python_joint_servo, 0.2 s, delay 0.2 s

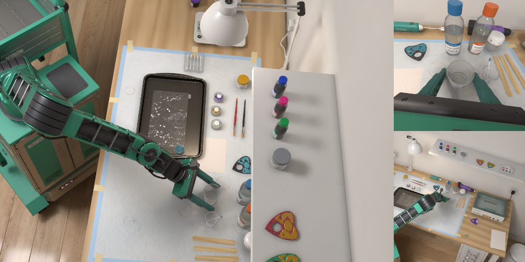R joints 11 48 42 107 11 -13 151, 975 231 777, 60 41 -68, 56 -83 0, 76. Camera 1316 -305 2385, -31 36 -88, 66 75 7
arm.servo_j([0.196, 0.835, 0.735, 1.864, 0.187, -0.221, 2.635])
arm.gripper.move(0.076)

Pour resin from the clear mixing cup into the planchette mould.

arm.servo_j([0.196, 0.835, 0.735, 1.863, 0.188, -0.218, 2.635])
arm.gripper.move(0.046)
